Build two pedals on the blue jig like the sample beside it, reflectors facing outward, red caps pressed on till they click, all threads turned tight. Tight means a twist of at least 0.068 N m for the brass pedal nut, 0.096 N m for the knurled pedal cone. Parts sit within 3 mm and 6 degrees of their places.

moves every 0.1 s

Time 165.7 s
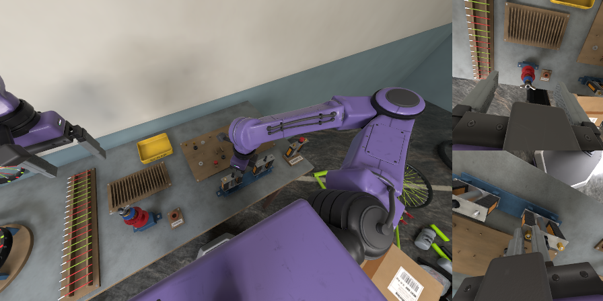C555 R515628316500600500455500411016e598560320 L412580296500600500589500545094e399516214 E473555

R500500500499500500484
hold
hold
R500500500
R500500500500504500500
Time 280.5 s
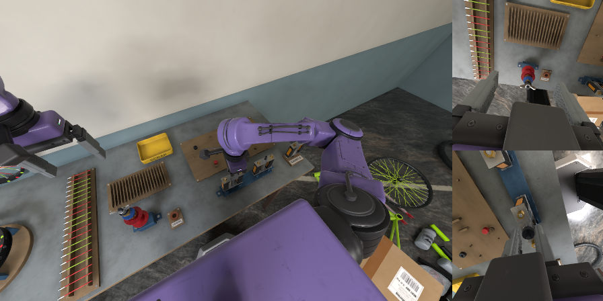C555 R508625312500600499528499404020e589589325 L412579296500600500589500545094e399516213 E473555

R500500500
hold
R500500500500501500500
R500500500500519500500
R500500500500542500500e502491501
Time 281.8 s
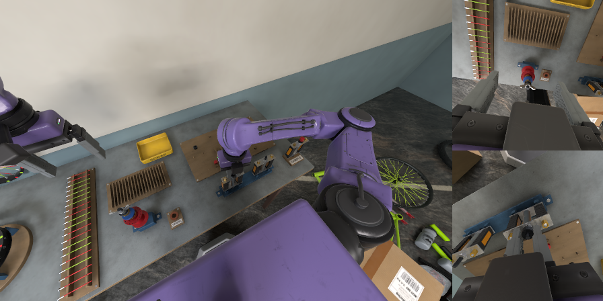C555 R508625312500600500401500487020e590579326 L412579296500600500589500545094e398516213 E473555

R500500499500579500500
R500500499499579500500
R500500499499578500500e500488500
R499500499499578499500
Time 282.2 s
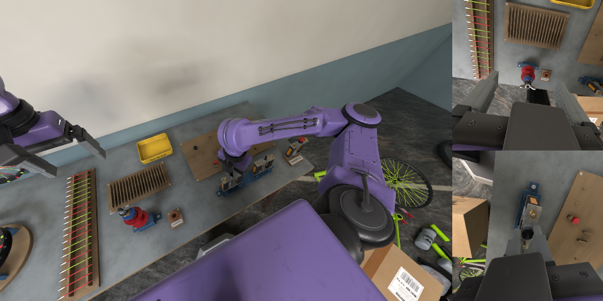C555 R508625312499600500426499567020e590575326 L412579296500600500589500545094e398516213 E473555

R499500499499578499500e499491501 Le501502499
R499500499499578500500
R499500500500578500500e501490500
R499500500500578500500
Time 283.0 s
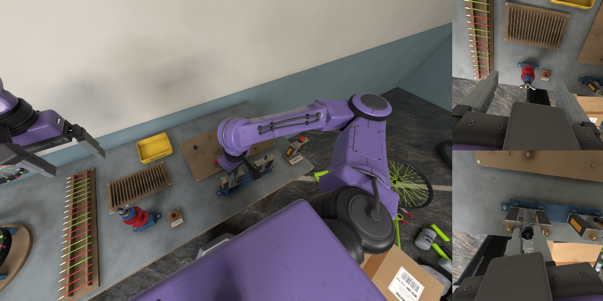C555 R508625312500600500577500563020e590567326 L412579296500600500589500545094e399516213 E473555

R499500500500578500500e499492500
R499500500500578500500
R500500501500578500500
R500500501499577500500e499491498
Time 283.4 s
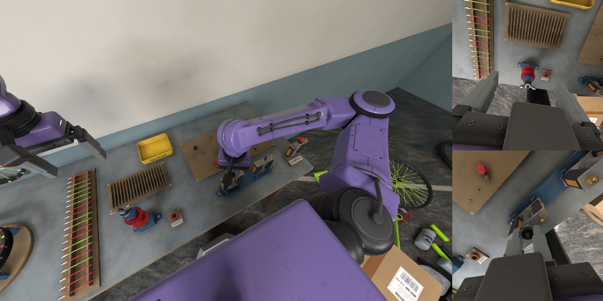C555 R508626312499600500598501483020e590565326 L412580296500600500589500545094e398516214 E473555

R500500501500559499500
R500500501500536500500
hold
hold
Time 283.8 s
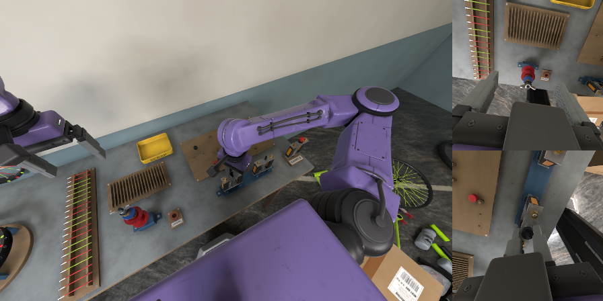C555 R508625312499600500583500444020e590563326 L412579296500600500589500545094e399516214 E473555

hold
hold
R500500500500500500510
R500500500500500500505
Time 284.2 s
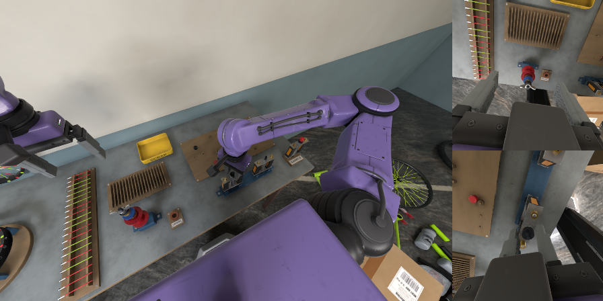C555 R508625312499600500583501444027e590563326 L412579296500600500589500545094e399516214 E473555

R500500500500498500500
R500500500500480500500
R500500500500457500500
R500500500500438500500e501509501
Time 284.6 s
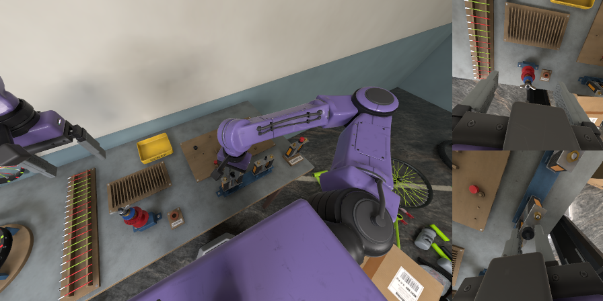C555 R508625312499600500594500467025e590563326 L412579296500600500589500545094e399516214 E473555

R500500500500428500500
R500500500500424500500e500514502
R500500500500423500500
R500500500500422501500
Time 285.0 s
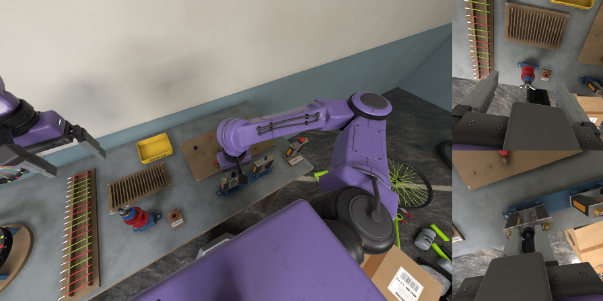C555 R508626312500600499593500538025e590567326 L412580296500600500589500545094e399516213 E473555

R500500500500422501500e501511500
R500500500500422501500
R500500500501422501500e499514501
R500500500501422500500
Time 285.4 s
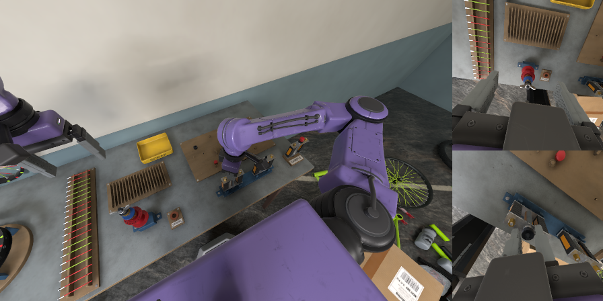C555 R508625312499600499532501595025e591570326 L412579296500600500589500545094e399516213 E473555

R500500500501422500500
R500500500500422500500e499511501
R500500500500422500500
R500500500500422501500e500514499
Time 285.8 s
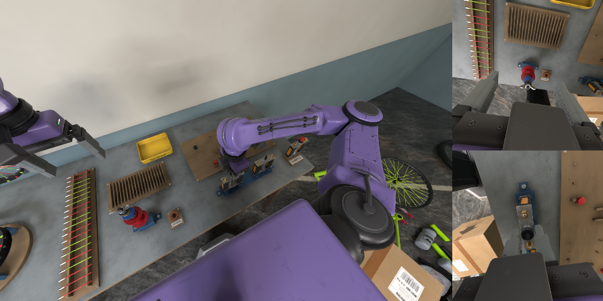C555 R508625312500600500449500586025e590573326 L412579296500600500589500545094e399516213 E473555

R500500499500422501500
R501500499500423501500e500512499
R501500500500423501500
R500500500501422500500e499513500
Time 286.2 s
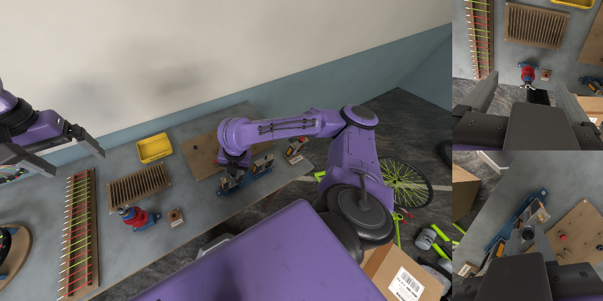C555 R508625312499600499400500508025e590577326 L412579296500600500589500545094e399516213 E473555

R500500500501422501500
R500500500501422500500e498516499
R500500500500424500500
R500500500500442500500
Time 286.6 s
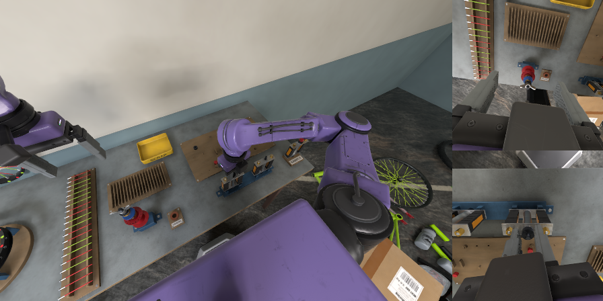C555 R508626312500600500428500431025e590582326 L412580296500600500589500545094e399516214 E473555

R500500500500465500500
R500500500
hold
hold
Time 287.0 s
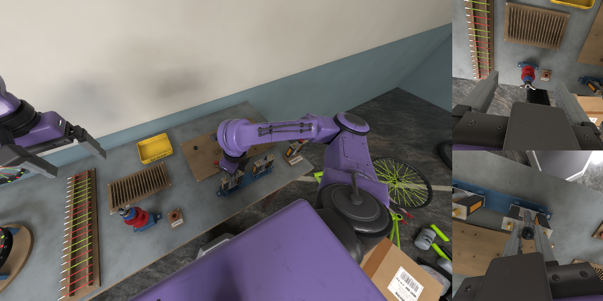C555 R508626312500600500444500417025e589583326 L412580296500600500589500545094e399516214 E473555

hold
R500500500500500500486
hold
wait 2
R500500500500501500500
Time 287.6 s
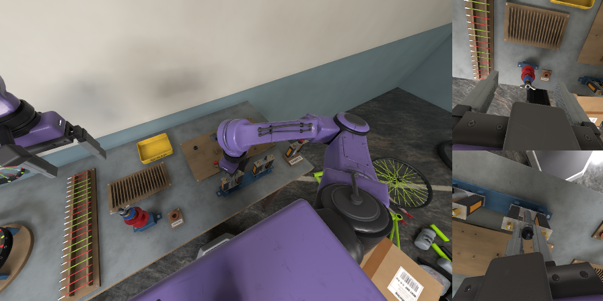C555 R508626312500600500444500417020e589583326 L412580296500600500589500545094e399516214 E473555

R500500500500519500500
R500500500500543500500e502493501
R500500500500563500500
R500500500500573500500e502490500
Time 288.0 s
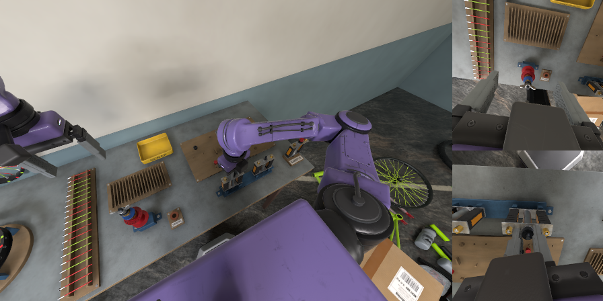C555 R508625312500600500419500442020e590581326 L412579296500600500589500545094e399516213 E473555

R500500500500577500500
R500500500500578500500
R500500500499579500500e501487500
R500500500499579500500
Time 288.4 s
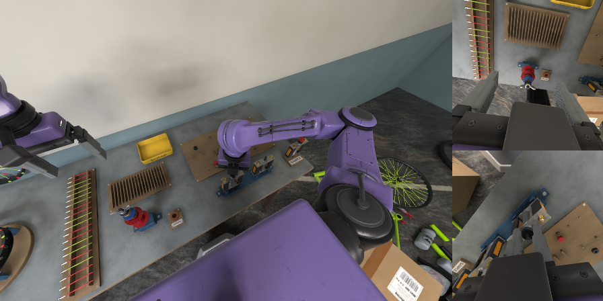C555 R508626312499600500403499522020e590577326 L412580296500600500589500545094e398516214 E473555

R500500500499579499500e500490501
R500500500500579499500
R500500500500579499500e499490502
R500500500500579499500
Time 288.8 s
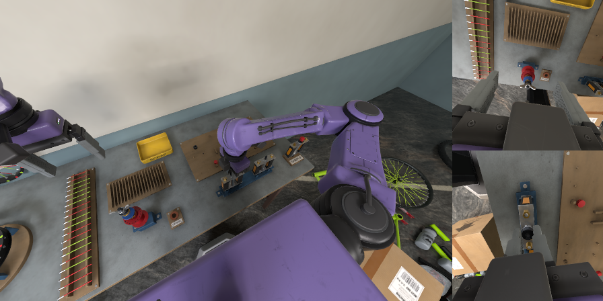C555 R508625312500600500454500589020e590573326 L412579296500600500589500545094e399516213 E473555

R500500500500579500500e500491500
R500500500500579500500
R500500500499579500500
R500500500499579500500e500490499
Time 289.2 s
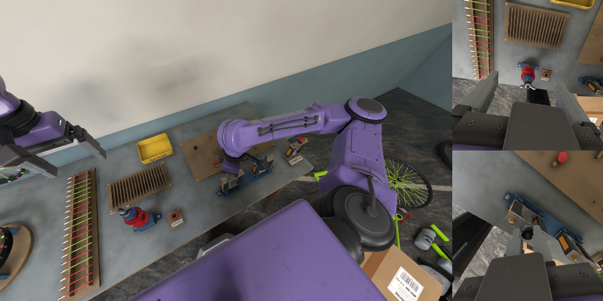C555 R508626312500600500538500592020e590570326 L412580296500600500589500545094e398516214 E473555

R500500500499579500500
R500500500500579500500
R500500500500579500500e499489499
R500500500500579500500
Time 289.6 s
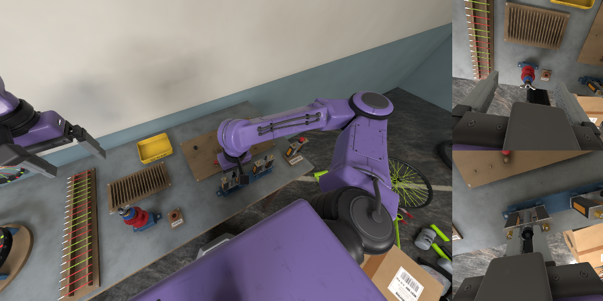C555 R508626312500600500595500530020e590566326 L412580296500600500589500545094e399516214 E473555

R500500500499579500500e499492499
R500500500499577500500
R500500500500559500500
R500500500500536499500
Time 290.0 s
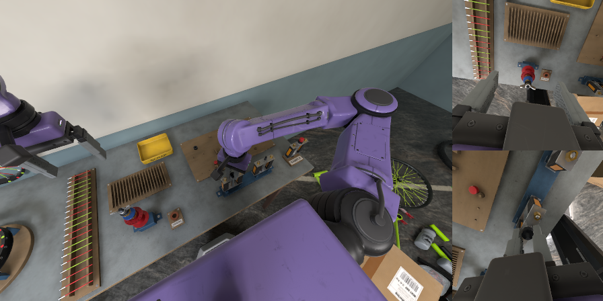C555 R508626312499600500587501451020e590563326 L412580296500600500589500545094e398516214 E473555

hold
hold
hold
hold
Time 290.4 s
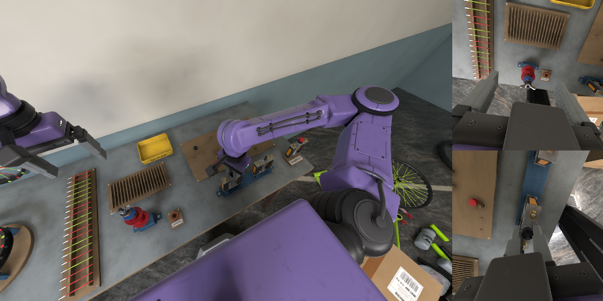C555 R508626312500600500579500439020e590563326 L412580296500600500589500545094e398516214 E473555

R500500500500500500510
R500500500500500500505
R500500500500498500500
R500500500500481500500
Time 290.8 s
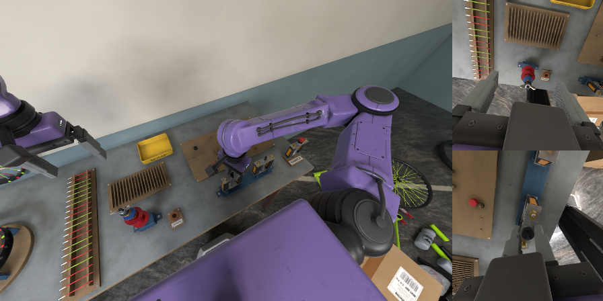C555 R508626312500600500580500439025e590563326 L412580296500600500589500545094e398516214 E473555

R500500500500458500500
R500500500500438500500
R500500500500428500500e501510501
R500500500500424501500
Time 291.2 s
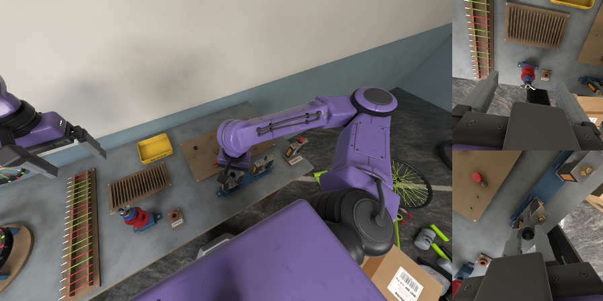C555 R508626312500600500598500480025e590564326 L412580296500600500589500545094e398516214 E473555

R500500500500423501500
R500500500500422500500e501511501
R500500500500422500500
R500500500500422500500e500512501
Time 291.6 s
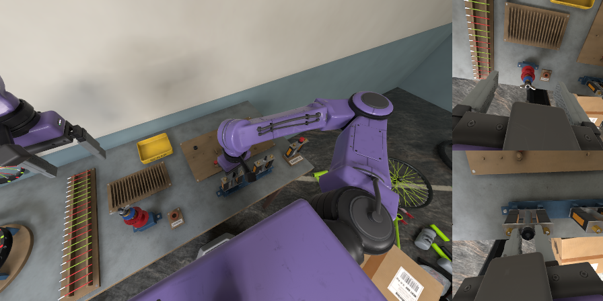C555 R508626312500600500573500568025e590567326 L412580296500600500589500545094e399516213 E473555

R500500500500422500500
R500500500500422501500e500514501
R500500500500422501500
R500500500500422501500
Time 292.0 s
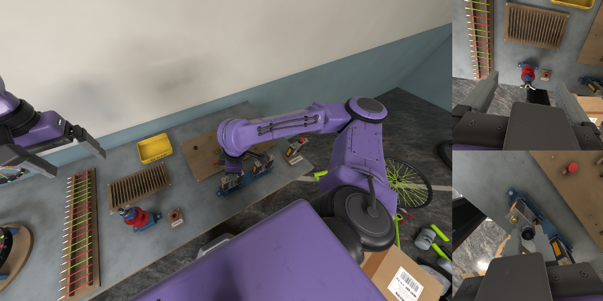C555 R508626312500600499496501600025e591571326 L412580296500600500589500545094e399516214 E473555

R500500500501422501500e500510500
R500500500501422500500
R500500499501422500500e499512501
R500500500500422500500 Le500500500
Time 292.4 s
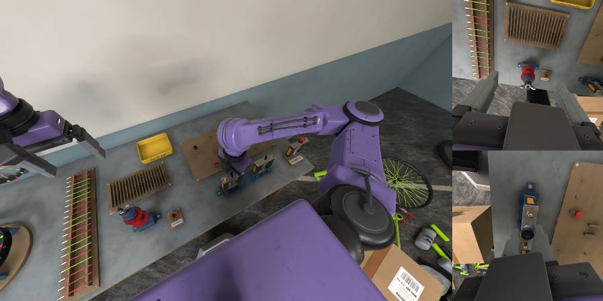C555 R508625312500600500429500570025e590573326 L412579296500600500589500545094e399516213 E473555

R500500499500422500500e500515500
R500499500500423501500
R500500500500423501500
R500500500500422501500e500513499
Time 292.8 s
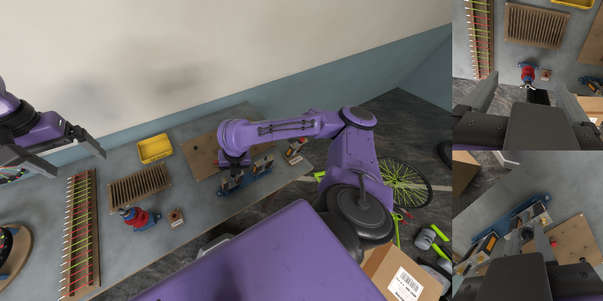C555 R508626312500600499402500482025e590578326 L412580296500600500589500545094e398516214 E473555

R500500500500424501500
R500500500500441500500
R500500500501465500500
hold
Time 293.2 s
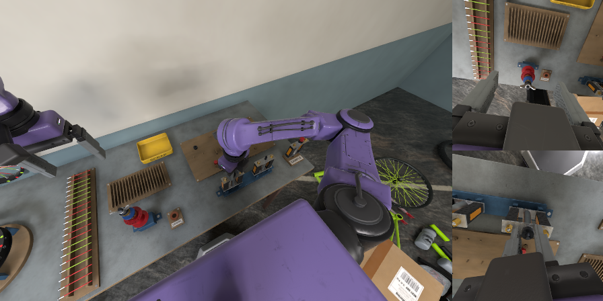C555 R508625312500600500435500424025e590580326 L412579296500600500589500545094e399516213 E473555

hold
R500500500500498500500
hold
hold
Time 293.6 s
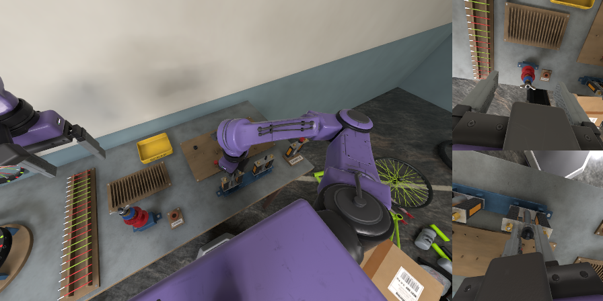C555 R508625312500600500439500420025e590580326 L412579296500600500589500545094e399516213 E473555

hold
R500500500500500500486
hold
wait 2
R500500500500502500500
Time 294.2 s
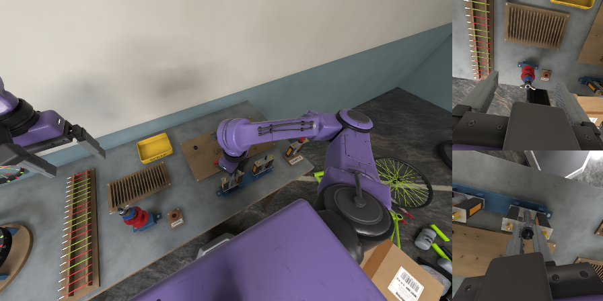C555 R508625312500600500440500420020e590580326 L412579296500600500589500545094e399516213 E473555

R500500500500519500500e501499500
R500500500500541500500
R500500500500560500500e501493500
R500500499500569500500
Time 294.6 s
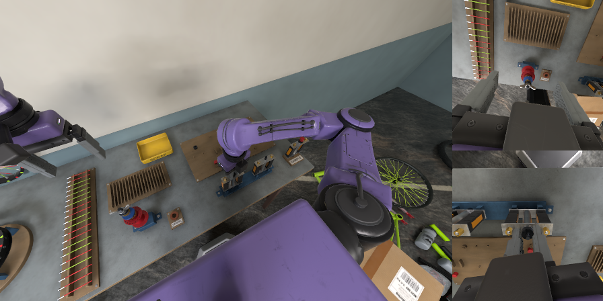C555 R508625312500600500416500445020e590579326 L412579296500600500589500545094e399516213 E473555

R500500499500573500500
R500500499499574500500e502489500
R500500499499575500500
R500500499499575499500
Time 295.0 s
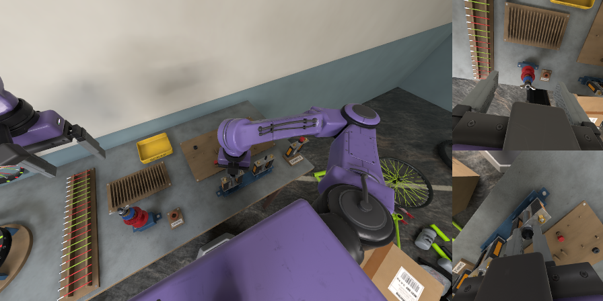C555 R508625312499600500403499523020e591575326 L412579296500600500589500545094e399516213 E473555

R500500499499575499500e499490501 Le500500500
R500500499499575499500
R499500499500569500500
R499500500500561500500e500494501
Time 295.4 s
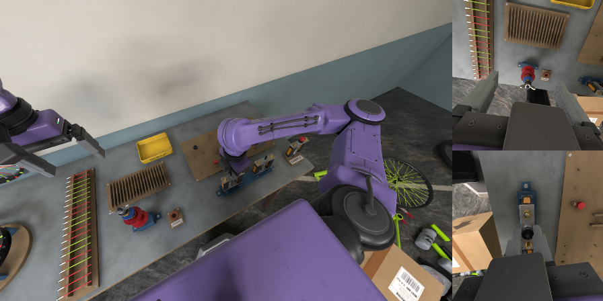C555 R508625312500600500442500581020e590571326 L412579296500600500589500545094e399516213 E473555

R499500500500550500500
R499500500499541500500
R499500500499534500500
R499500500499530500500
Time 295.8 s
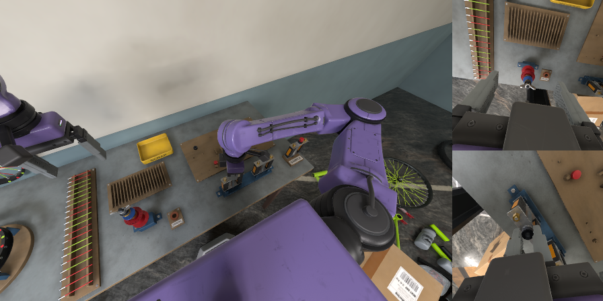C555 R508626312500600500493500600020e590571326 L412580296500600500589500545094e398516214 E473555

R499500500500529500500
R499500500500528500500
R499500500500528500500
R499500500500528500500e500499500
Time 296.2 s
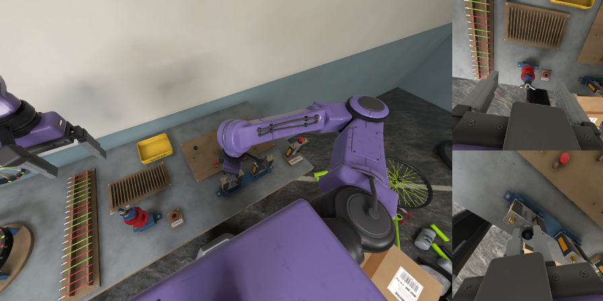C555 R508626312500600500528500596020e590569326 L412580296500600500589500545094e398516214 E473555

R499500500500524500500
R500500500500519500500
R500500500500514500500
R500500500500511500500
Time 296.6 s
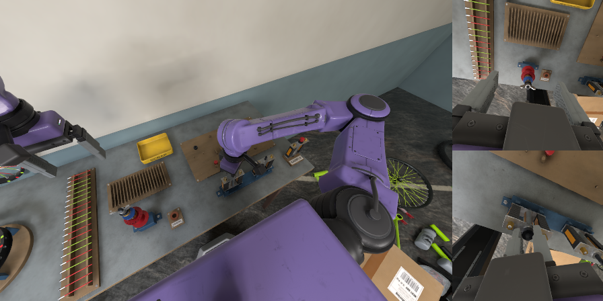C555 R508626312500600500548500588020e590568326 L412580296500600500589500545094e399516213 E473555

R500500500500510500500
R500500500500510500500
R500500500500514500500
R500500500500520500500
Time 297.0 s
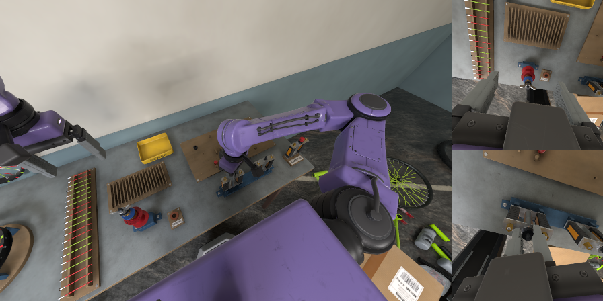C555 R508626312500600500558500581020e590567326 L412580296500600500589500545094e399516213 E473555

R500500500500524500500
R500500500500527500500
R500500499499528500500e500500500
R500500499499528500500
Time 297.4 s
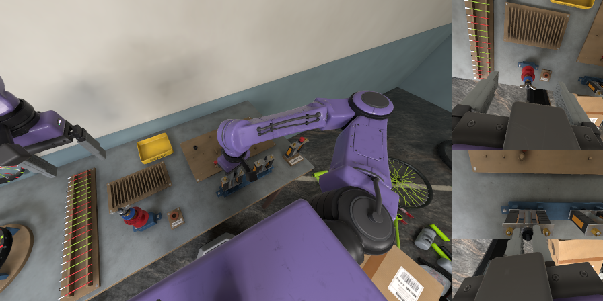C555 R508626312500600500579500561019e590566326 L412580296500600500589500545094e398516214 E473555

R500500499500524500500
R500500500500494500500
hold
hold
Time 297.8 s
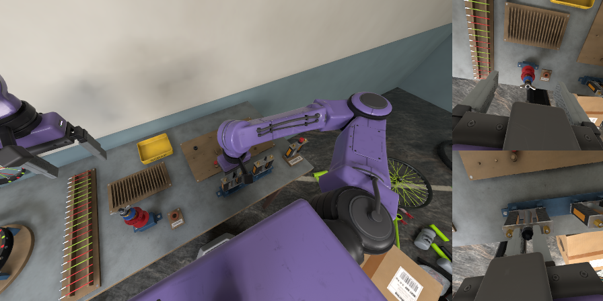C555 R508627312500600500585500552019e590567326 L412580296500600500589500545094e398516214 E473555

hold
hold
R500500500500499500510
R500500500500499500507
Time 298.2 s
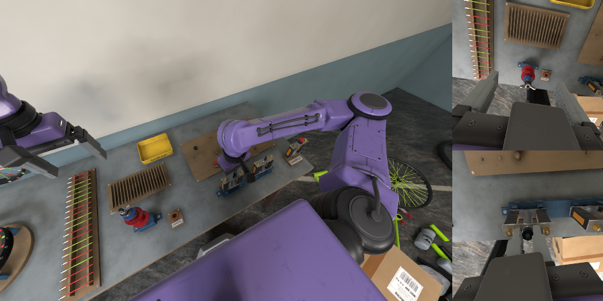C555 R508627312500600500581500558026e590567326 L412580296500600500589500545094e398516214 E473555

hold
hold
R499496501
R495489505501498500500
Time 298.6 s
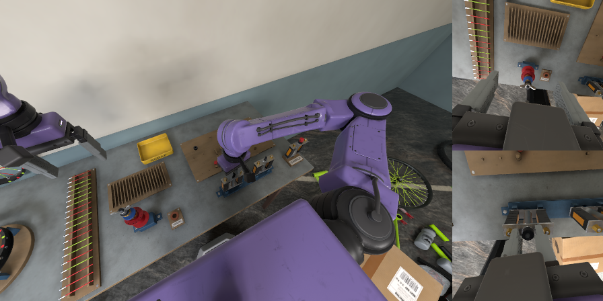C555 R507626312500600500581500559026e590567326 L412580296500600500589500545094e398516214 E473555

R488485513501490500500
R478491525501472500500
R468501536500454500500e471508514
R461511543500442500500e465519517
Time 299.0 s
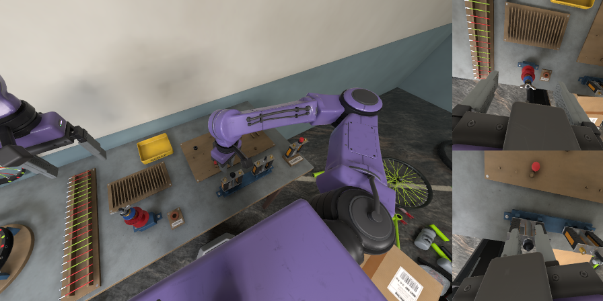C555 R500623320500600500558500581026e585565329 L412580296500600500589500545094e398516214 E473555

R458517545500436500500e461525516 Le500501500
R458520546500433500500e460526514
R458522546501432500500e460530511
R458521547501432501500e457528509
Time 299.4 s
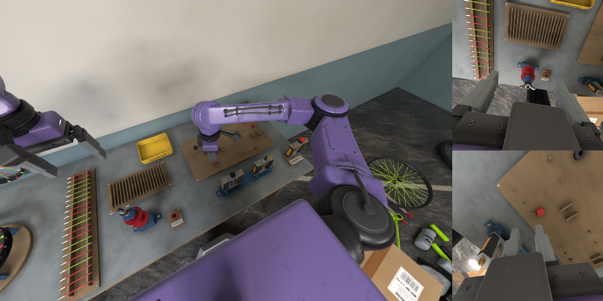C555 R487629335501600500489500599026e572573334 L412580296500600500589500545094e398516213 E473555

R457521547501432501500e456529506
R457522547501432501500e455529503
R457522547501432501500e452529500
R458523547501432501500e450530496
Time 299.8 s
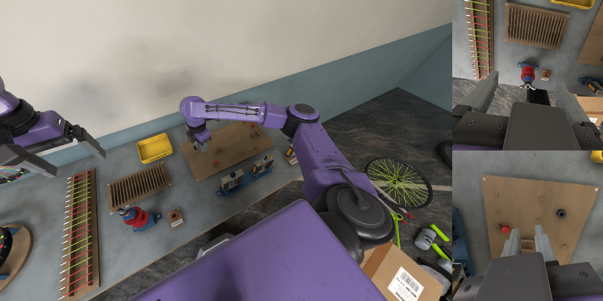C555 R473636350500600500424500565026e558582335 L412580296500600500589500545094e398516213 E473555

R461525544501435501500e451528493
R467527537501441500500e455524491
R475528528501453500500
R485523517501470500500
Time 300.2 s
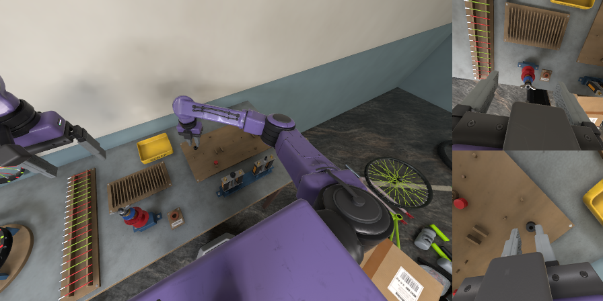C555 R463644361501600499400501510026e543590333 L412580296500600500589500545094e399516213 E473555

R493516508501485501500
R498509503501494501500
hold
hold
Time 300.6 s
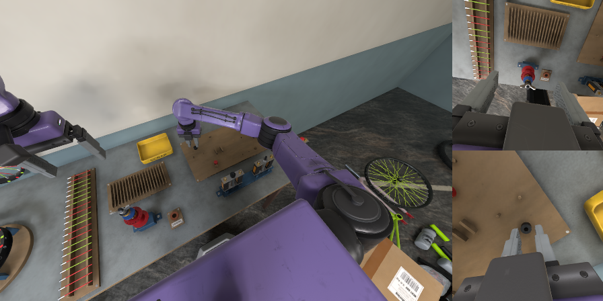C555 R462647363500600500400500501026e540592332 L412580296500600500589500545094e398516214 E473555

hold
hold
R500500500500500500504
hold
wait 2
